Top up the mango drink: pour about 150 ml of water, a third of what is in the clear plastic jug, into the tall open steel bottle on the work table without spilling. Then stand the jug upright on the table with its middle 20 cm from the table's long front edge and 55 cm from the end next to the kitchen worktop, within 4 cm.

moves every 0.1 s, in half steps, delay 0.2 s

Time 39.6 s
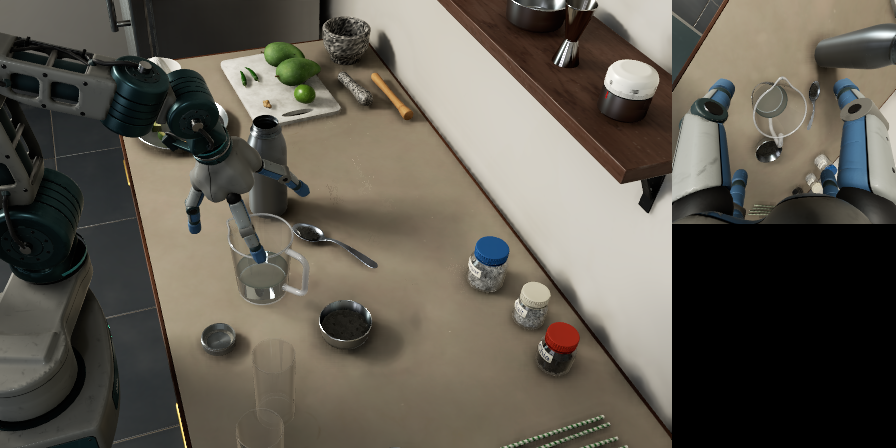C542 R472697469524593528594470519160t500407657i594500657m500594657r406500657e390614439

hold
hold
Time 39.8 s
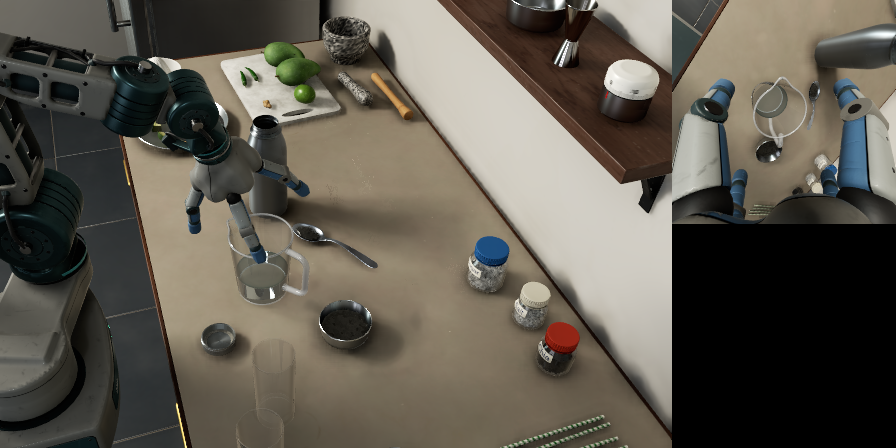C542 R472697469524593528594470519160t500407657i594500657m500594657r406500657e390614439

done
